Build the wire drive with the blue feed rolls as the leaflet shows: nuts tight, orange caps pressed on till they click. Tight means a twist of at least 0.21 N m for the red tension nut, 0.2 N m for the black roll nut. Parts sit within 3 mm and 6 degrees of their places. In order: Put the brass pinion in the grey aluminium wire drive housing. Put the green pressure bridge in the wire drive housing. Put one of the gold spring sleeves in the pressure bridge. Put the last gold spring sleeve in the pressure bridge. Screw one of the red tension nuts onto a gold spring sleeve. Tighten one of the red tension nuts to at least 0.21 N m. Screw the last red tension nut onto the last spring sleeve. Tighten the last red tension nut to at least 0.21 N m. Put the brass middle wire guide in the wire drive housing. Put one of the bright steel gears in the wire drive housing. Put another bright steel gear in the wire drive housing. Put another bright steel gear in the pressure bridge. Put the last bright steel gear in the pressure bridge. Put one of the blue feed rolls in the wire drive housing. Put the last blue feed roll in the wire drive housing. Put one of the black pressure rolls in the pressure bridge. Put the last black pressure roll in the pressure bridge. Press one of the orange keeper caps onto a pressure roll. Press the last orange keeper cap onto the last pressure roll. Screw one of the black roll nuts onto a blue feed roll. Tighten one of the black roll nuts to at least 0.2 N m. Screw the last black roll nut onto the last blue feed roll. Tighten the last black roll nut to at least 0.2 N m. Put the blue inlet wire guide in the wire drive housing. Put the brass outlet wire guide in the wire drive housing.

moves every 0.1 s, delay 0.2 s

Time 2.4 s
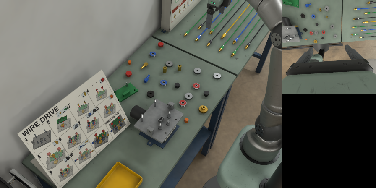C551 R574714520500600500557500582110e611665437

hold
R500501497
R499502493
R498514485
R498533476500500500460
R498545471500500500460
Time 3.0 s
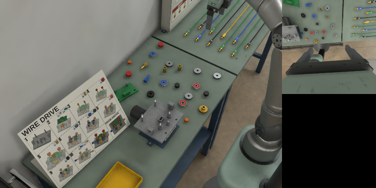C551 R574715518500600500558500582110e611664436

R497550470500500500460
R496552470500500500464
R497552470
R498552471
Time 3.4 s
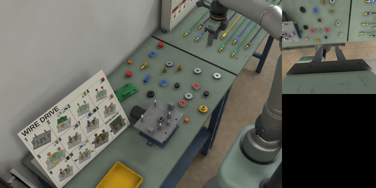C551 R573736505500600500557500582034e614663427

R497552471
R497552471
R497552471
R497553472500501500500
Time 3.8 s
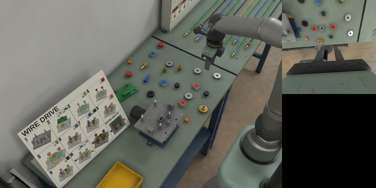C551 R571759492500600500558500582034e615662423

R498553473
R498552474
R498550475
R498542481
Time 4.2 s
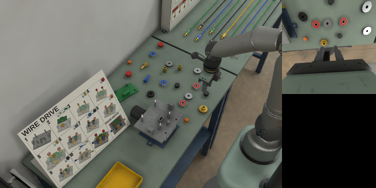C551 R570783479500600500558500581034e612663426

R499530489
R499517495
hold
R500500500
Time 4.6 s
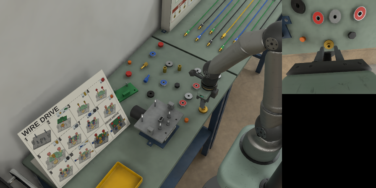C551 R569800472500600500558500581034e605665436

hold
hold
R501505500
R501514501
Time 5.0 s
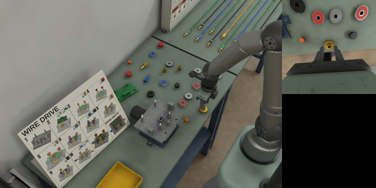C551 R569800472500600500558500581034e604666437

R501516501
R501512500
R500507499
hold
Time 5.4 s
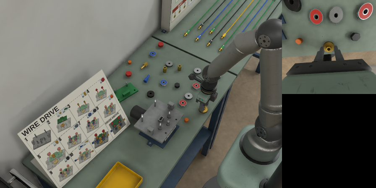C551 R570805473500600500558500581034e601667441

hold
R501500500500500500466
hold
R500500500
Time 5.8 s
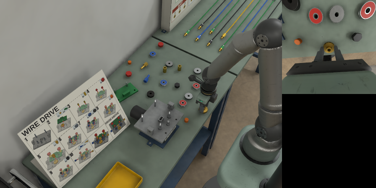C551 R570807472500600500558500581032e600668443

hold
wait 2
R499488500
R496475497
R486464488
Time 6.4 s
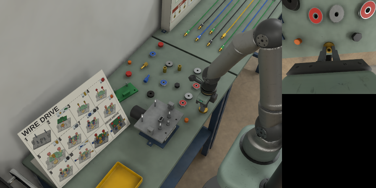C551 R570806472500600500558500581019e600668443

R473458480
R465459473
R461464470
R458468468
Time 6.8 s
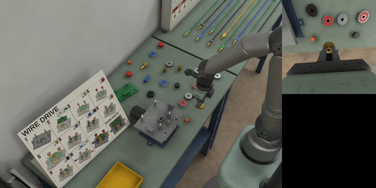C551 R561790466500600501558499581019e607664429

R456471466
R455476464
R454481464
R459492468
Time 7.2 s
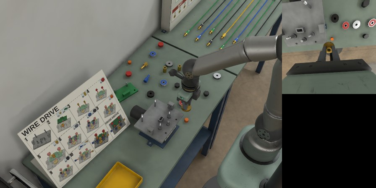C551 R542776452501600501558499581019e609663422

R466503474
R479512484
R492516494
R499511499
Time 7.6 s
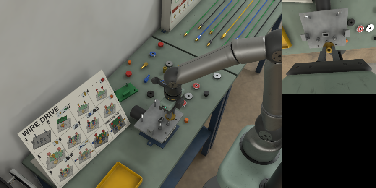C551 R526774439501600500558499581019e600664425

R500504500
hold
hold
hold
R501501500
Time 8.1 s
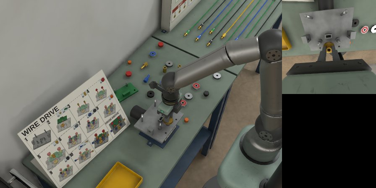C551 R525778438500600500558500581019e596665427

R501502501
R500503501
R500504500
R500505500
R500506500
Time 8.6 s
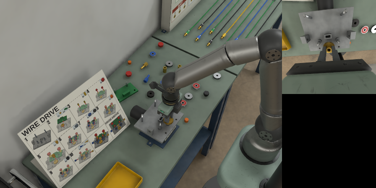C551 R525779438500600500558500581019e596665427

R500505500
R500505500
R500505500
R500505500e498501505
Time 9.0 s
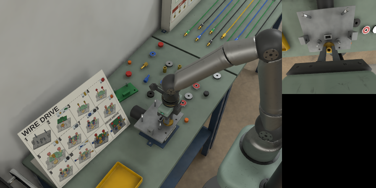C551 R525781438500600500558500581019e595666428

R500505500
R500504500
R500502500
hold
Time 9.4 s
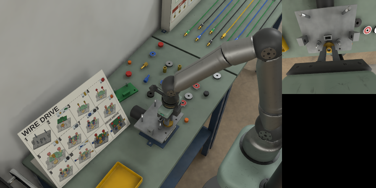C551 R525783438500600500558500581019e593666429

hold
R500502500500500500510
R500501500500500500505
R500500500
hold
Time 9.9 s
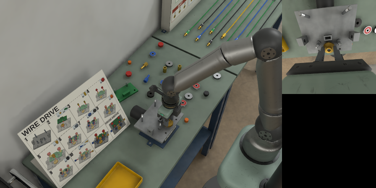C551 R525784438500600500558500581029e593667430

hold
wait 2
R500489500
R500478500
R501475500
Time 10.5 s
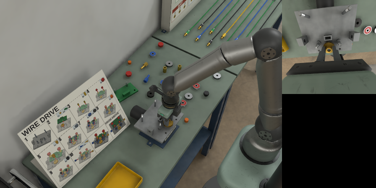C551 R525783438500600500558500581024e593666429

R500478500
R500486500
hold
hold
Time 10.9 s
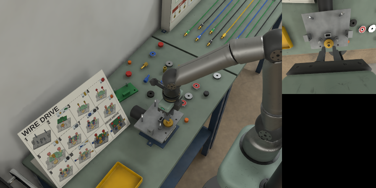C551 R525773438500600500558500581024e599665426

hold
B500499500
B500491500
R500500500 B500477500
B500462499
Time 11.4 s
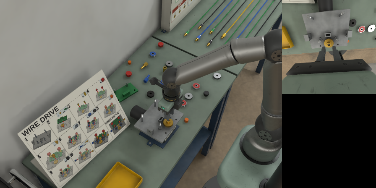C551 R525773438500600500558500581024e600664425

B500451499
B499446499
B499446500
B500452500
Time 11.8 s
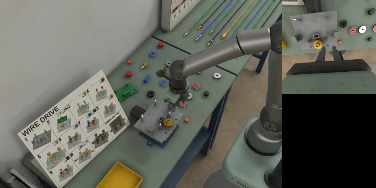C551 R534773451500600500558500581024e608664438

B500462499
B500476499
hold
hold
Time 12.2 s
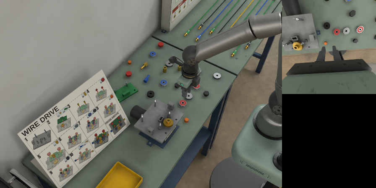C551 R547773468500600500559500581024e621664455

hold
hold
hold
R499499500
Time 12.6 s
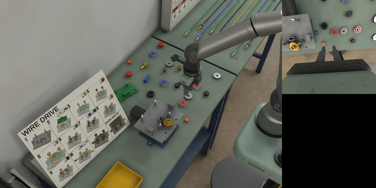C551 R547773470500600500559500581024e622664457

R496493502500498500500
R489489504500494500505
R474493509500486500500
R458501515500478500500
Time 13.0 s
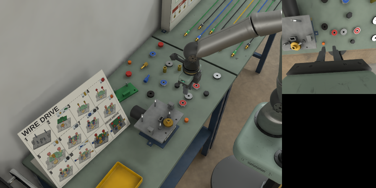C551 R546771470500600500557500582024e622664457

R450508518500474500500
R449512518500473500500
R449515518500472500500
R449517518500472500500
